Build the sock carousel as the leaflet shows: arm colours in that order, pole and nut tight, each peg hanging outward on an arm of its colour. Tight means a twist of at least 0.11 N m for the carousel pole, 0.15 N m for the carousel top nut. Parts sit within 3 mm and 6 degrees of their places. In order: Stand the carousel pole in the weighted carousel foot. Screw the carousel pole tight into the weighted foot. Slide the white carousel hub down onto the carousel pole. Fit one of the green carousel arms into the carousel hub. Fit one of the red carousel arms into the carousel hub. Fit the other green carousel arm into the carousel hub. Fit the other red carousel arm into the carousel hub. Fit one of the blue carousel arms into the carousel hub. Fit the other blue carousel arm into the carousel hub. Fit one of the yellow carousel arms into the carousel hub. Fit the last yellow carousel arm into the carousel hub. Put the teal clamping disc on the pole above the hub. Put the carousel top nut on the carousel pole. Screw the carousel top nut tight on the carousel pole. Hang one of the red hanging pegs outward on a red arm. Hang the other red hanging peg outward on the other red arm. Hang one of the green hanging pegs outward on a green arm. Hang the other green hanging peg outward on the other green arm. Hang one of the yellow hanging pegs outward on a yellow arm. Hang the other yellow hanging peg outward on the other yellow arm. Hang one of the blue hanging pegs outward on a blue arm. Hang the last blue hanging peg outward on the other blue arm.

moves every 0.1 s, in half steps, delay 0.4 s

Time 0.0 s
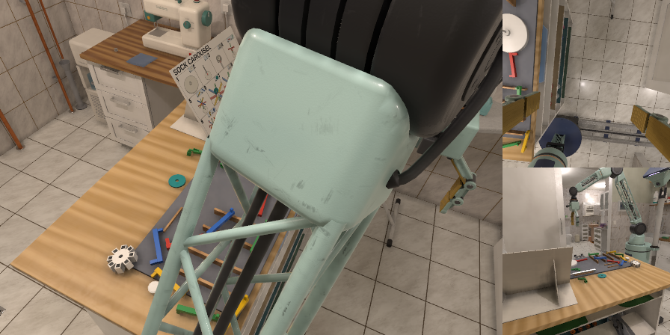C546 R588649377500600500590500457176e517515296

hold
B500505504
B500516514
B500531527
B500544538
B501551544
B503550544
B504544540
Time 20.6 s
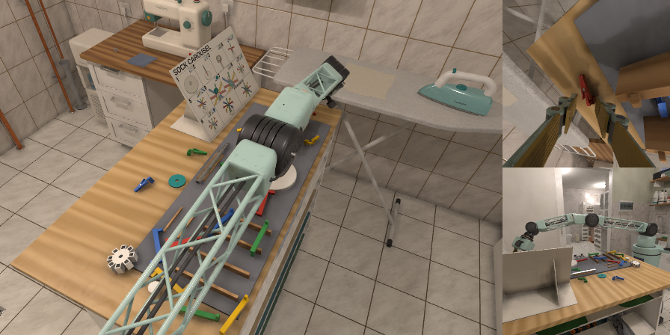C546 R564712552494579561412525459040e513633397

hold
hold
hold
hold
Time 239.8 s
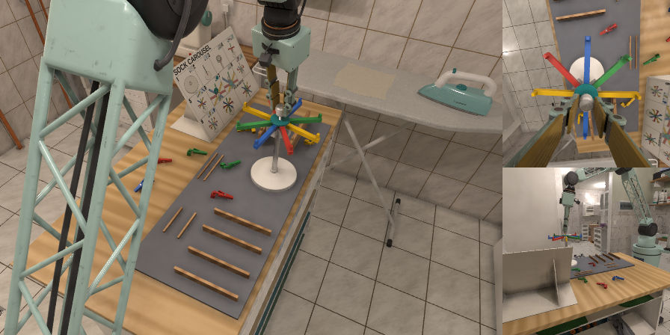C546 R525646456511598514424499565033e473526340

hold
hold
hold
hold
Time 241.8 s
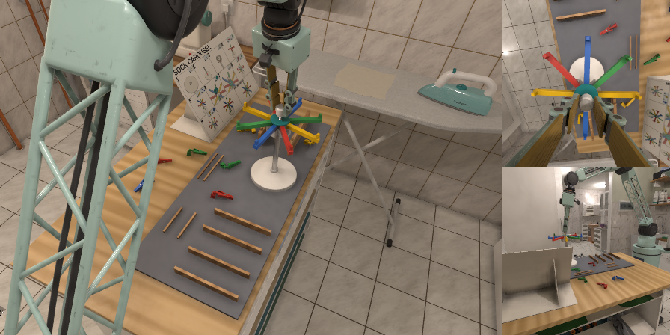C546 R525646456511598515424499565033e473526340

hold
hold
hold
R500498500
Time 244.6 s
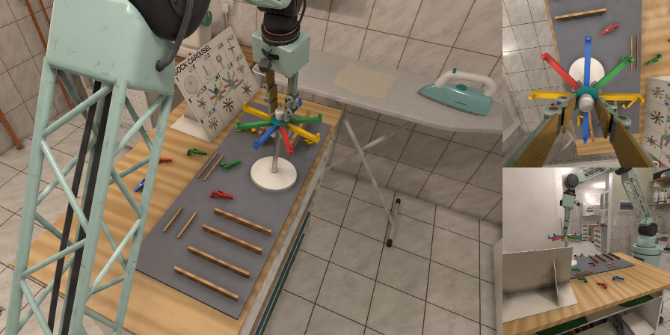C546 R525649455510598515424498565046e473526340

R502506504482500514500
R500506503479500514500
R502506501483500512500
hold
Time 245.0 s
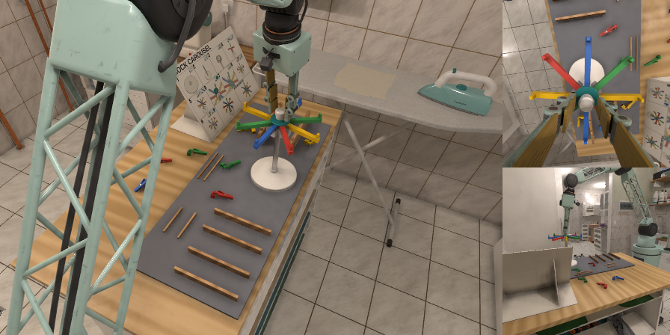C546 R526649455509599513424498565046e474527341

hold
hold
R500500500
R500500500500500500483
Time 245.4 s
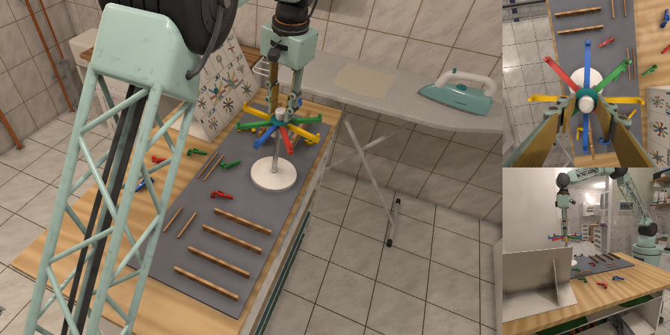C546 R526650456500600500424500565046e479535350

hold
hold
hold
hold
R500500500500500500494
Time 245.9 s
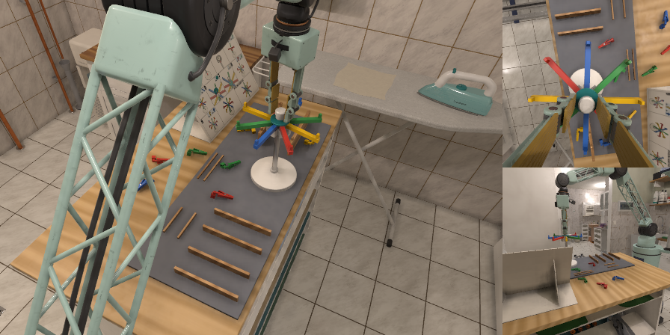C546 R526650456500600500424500565045e480536351

R500500500500518500500
R500500500500550500500
R500500500500574500500
R500500500500580500500
R500500500500578500500
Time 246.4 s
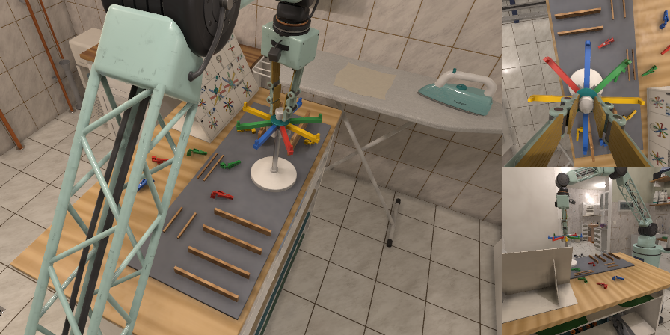C546 R526650456500600500425500566033e480536351

R500500500500578500500
R500500500499580502500
R500500500499580502500
R500500500500578500500
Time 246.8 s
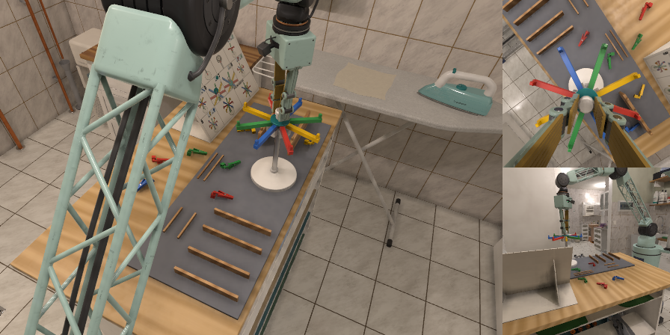C546 R526650456500600500464500593033e480536351

R500500500500578500500
R500500500500578500500
R500500500499580502500
R500500500500580500500
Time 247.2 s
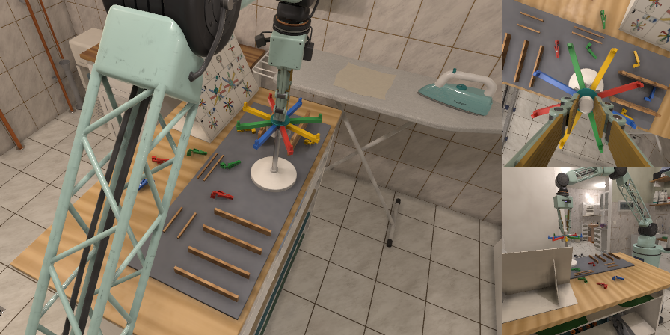C546 R526650456500600500531500595033e480536351

R500500500500580500500
R498500499499580502500
R500500500499578502500
R498500499499578502500
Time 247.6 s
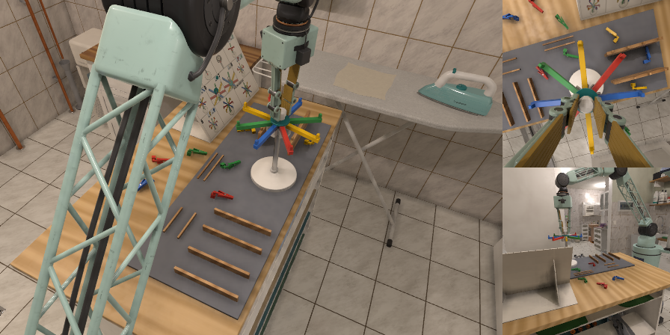C546 R526650456500600500579500561033e480536351

R498500499499580502500
R498500499499580502500
R498500499499578502500
R498500499499578502500
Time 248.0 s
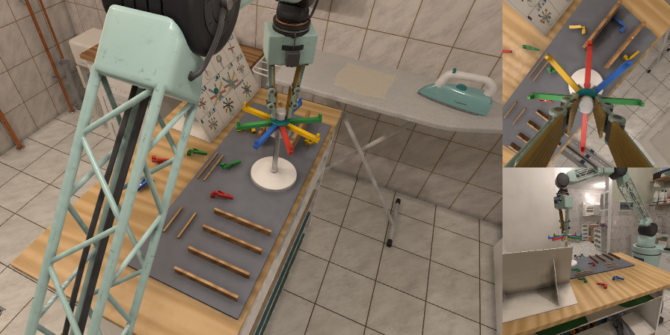C546 R526650456500600500600500504033e480536351

R498500499499580502500
R498500499500580500500
R498500499500578500500
R498500499500580500500
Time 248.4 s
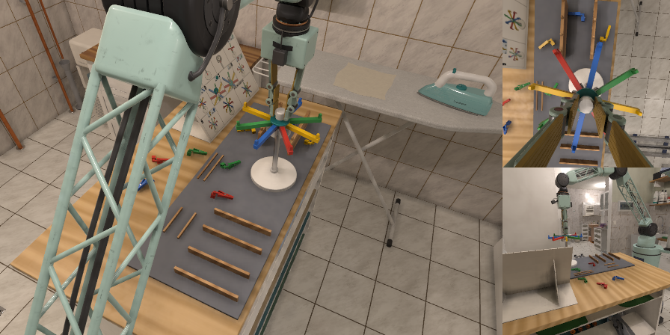C546 R526650456500600500588500453033e479536351

R498500499499580502500
R498500499499578502500
R498500499500578500500
R498500499500580500500
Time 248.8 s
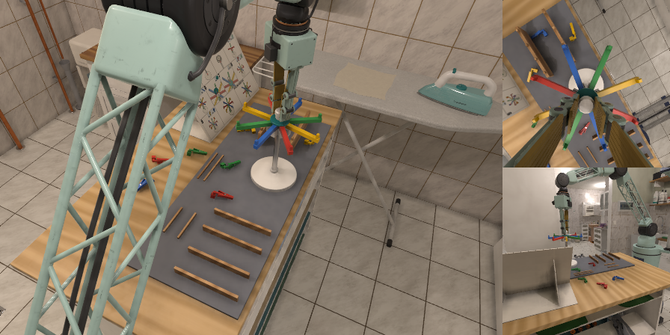C546 R526650456500600500538500407033e479536351

R498500499500580500500
R500500500499578502500
R499500502500578500500
R499500502500580500500
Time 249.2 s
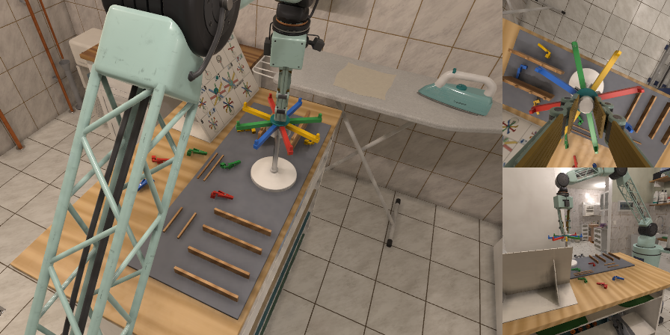C546 R526650456500600500478500402033e479536351

R498500499500580500500
R500500500500578500500
R500500500500578500500
R500500500500580500500
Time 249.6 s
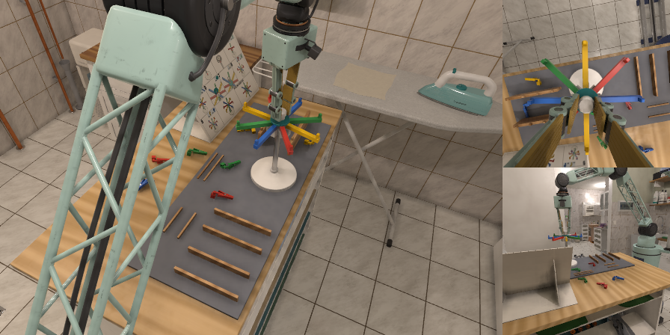C546 R526650456500600500426500433033e480536351

R500500500500578500500
R500500500500554500500
R500500500500522500500
hold
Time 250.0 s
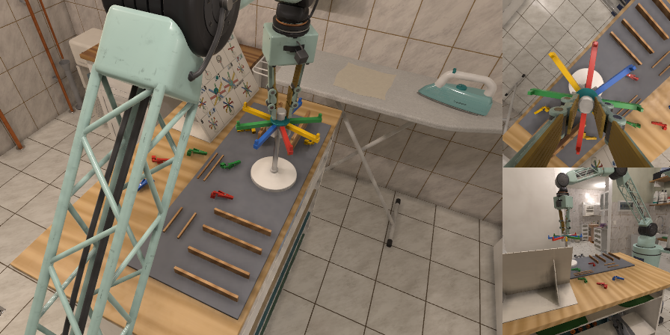C546 R526650456500600500401500487033e480536351

hold
R500500500500500500515
R500500500500500500510
hold
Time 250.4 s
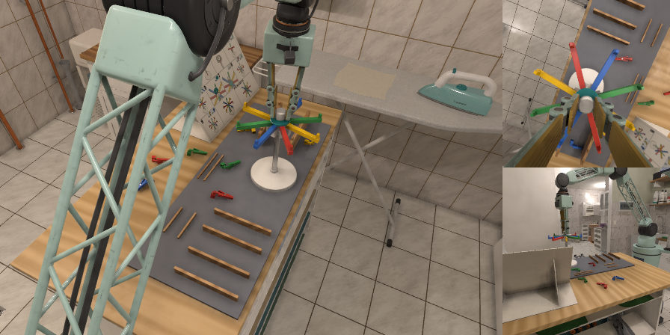C546 R526650456500600500402500520033e480536351

hold
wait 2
R500500500500490500500
R500500500500460500500
R500500500500432500500
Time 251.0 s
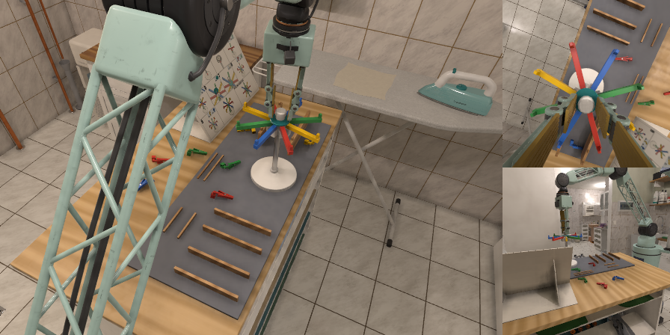C546 R526650456500600500402500520043e480536351

R500500500500422500500
R500500500500420500500
R500500500500420500500
R500500500500422500500
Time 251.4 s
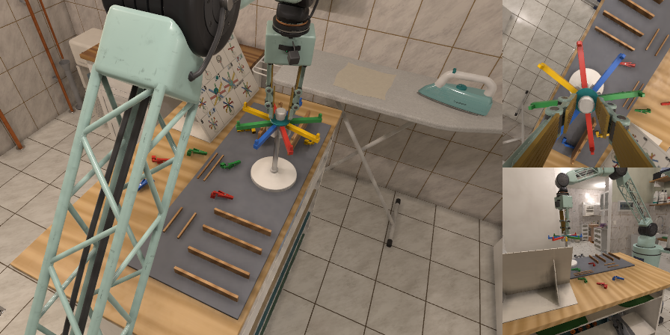C546 R526650456500600500400500499043e480536351

R500500500500422500500
R500500500500420500500
R500500500500420500500
R500500500500422500500
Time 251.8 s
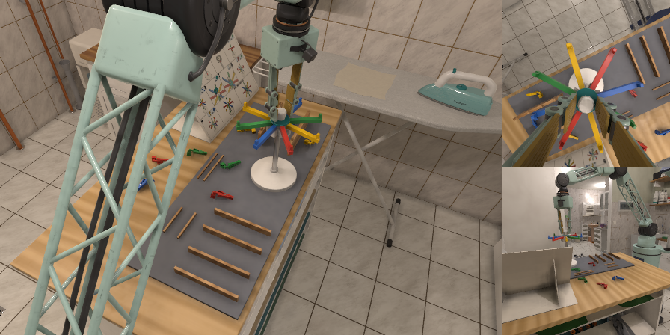C546 R526650456500600500419500442043e480536351

R500500500500422500500
R500500500500422500500
R500500500500422500500
R500500500500420500500
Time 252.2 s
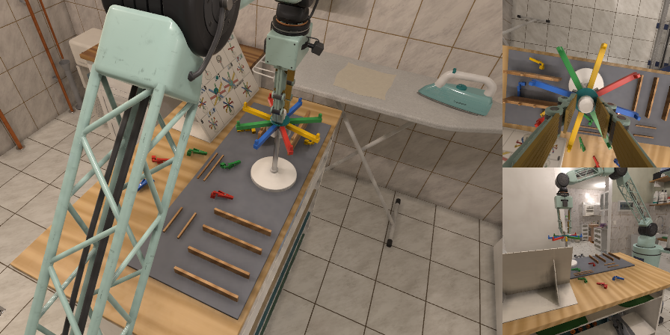C546 R526650456500600500467500406043e479536351

R500500500500420500500
R500500500500422500500
R500500500500422500500
R500500500500422500500
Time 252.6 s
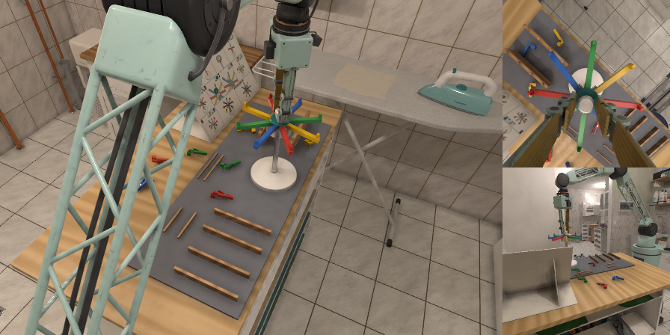C546 R526650456500600500526500404043e480536351

R500500500500422500500
R500500500500420500500
R500500500500420500500
R500500500500422500500
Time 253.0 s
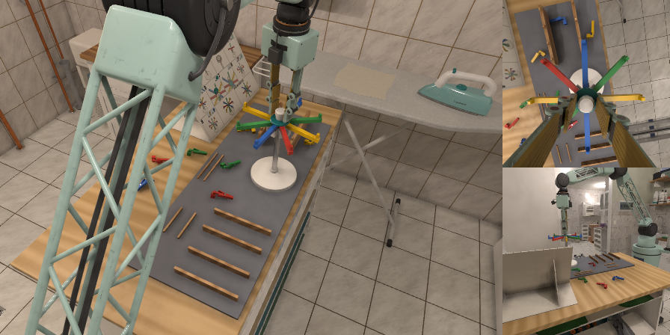C546 R526650456500600500577500436043e480536351

R500500500500422500500
R500500500500420500500
R500500500500422500500
R500500500500422500500
